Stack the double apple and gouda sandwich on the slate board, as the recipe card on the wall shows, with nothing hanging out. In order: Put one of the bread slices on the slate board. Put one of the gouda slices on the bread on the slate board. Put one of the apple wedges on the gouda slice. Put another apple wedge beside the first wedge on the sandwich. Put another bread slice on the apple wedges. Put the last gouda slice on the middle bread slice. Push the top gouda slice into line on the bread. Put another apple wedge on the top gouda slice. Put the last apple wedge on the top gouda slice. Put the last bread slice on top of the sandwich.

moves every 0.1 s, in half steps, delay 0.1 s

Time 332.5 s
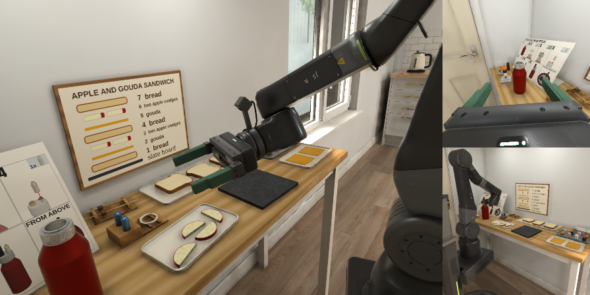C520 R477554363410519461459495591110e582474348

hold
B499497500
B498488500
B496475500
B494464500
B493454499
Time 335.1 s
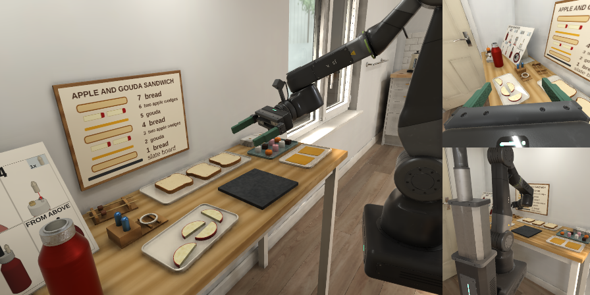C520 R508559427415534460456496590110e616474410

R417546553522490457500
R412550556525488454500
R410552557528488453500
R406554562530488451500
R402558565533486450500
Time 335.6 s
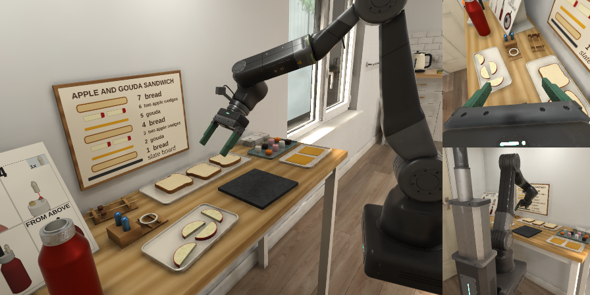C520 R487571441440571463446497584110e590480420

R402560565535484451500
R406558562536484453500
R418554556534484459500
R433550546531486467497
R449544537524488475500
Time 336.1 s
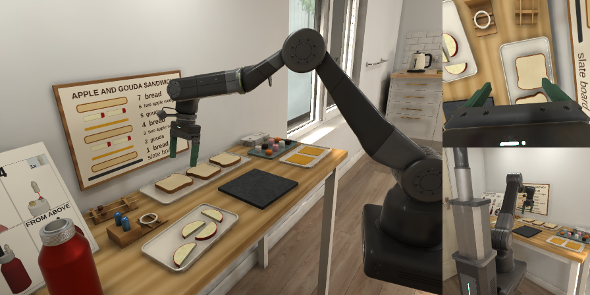C520 R459588460486598487432500573110e551504427

R463540527518492481500
R479532518512496490500
R491524507
R499512502502498501500
R502504501500498500500
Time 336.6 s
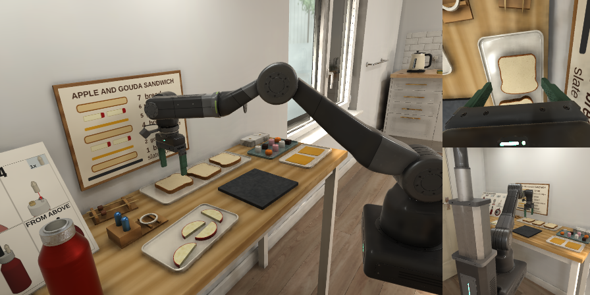C520 R451597465499600499428500570107e535523428

hold
hold
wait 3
R504496499
hold
hold
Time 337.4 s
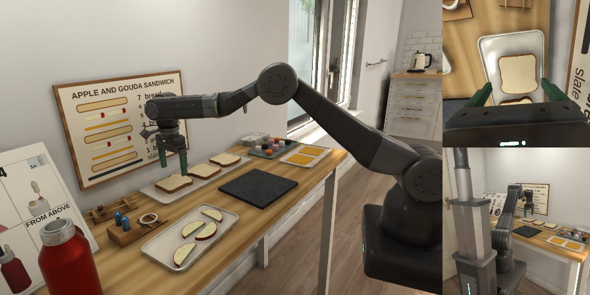C520 R451598465499600499428500569107e535523428

hold
R501514503
R499532504
R499542504
R499542502
R502534501
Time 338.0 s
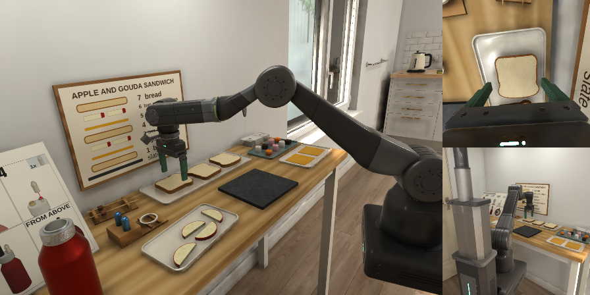C520 R450604465499600499428500569107e534525428

R502522501
R502510501
hold
hold
R503498499500500500471
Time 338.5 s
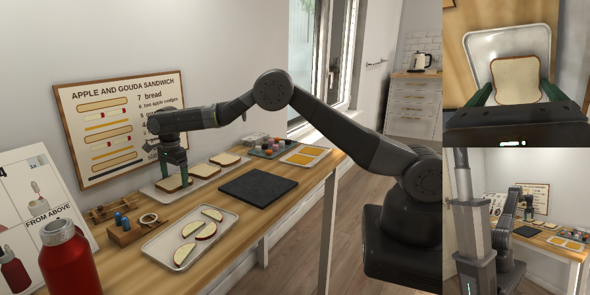C520 R450609466499600499428500569107e533527429

hold
hold
hold
hold
hold
R502500501500500500496
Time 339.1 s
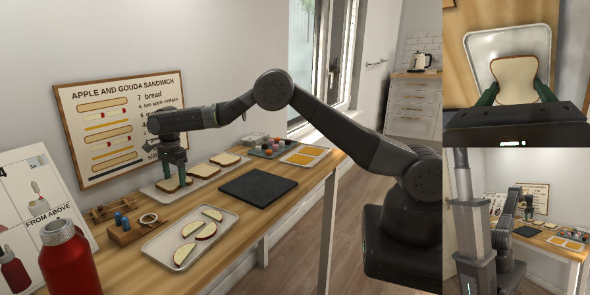C520 R450609466499600499428500569079e533527429

R502504501
R502508501
R503508499
hold
hold
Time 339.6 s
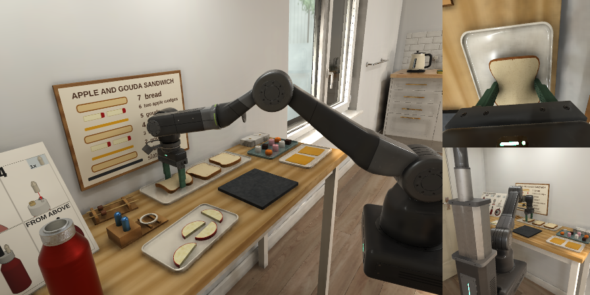C520 R450611466499600499428500569075e532527429

R500498500500500500496
hold
hold
hold
hold
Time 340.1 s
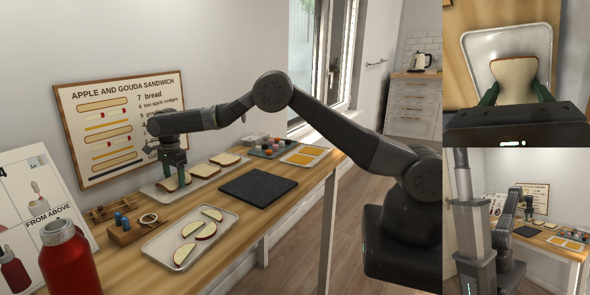C520 R450611466499600499428500569071e532528429

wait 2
R502494501
R502488501
R503478499
R503470499
R502458501
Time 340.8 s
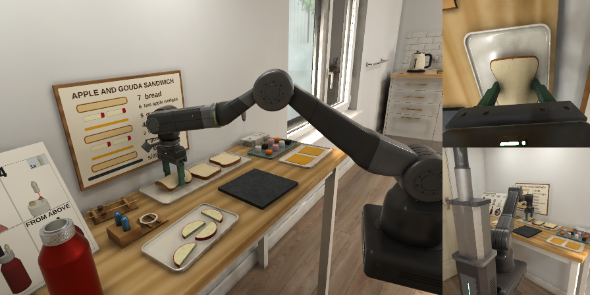C520 R450608466499600499428500569071e532527429

R502450501
R502452501
R503460499
R503474499
R502486501
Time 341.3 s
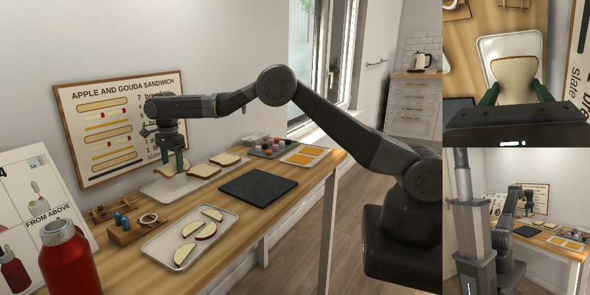C520 R450596466499600499428500569071e534524428

R502494501
hold
hold
hold
R516498497500492500500
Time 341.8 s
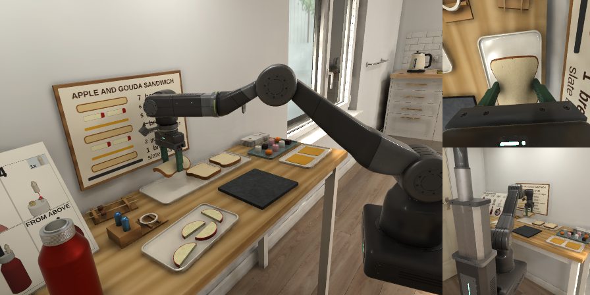C520 R450595466499600499428500569071e534524428

R530500494500482500500
R550500490499472502500
R567502486499460502500
R587502482500450500500
R602504481500440500500
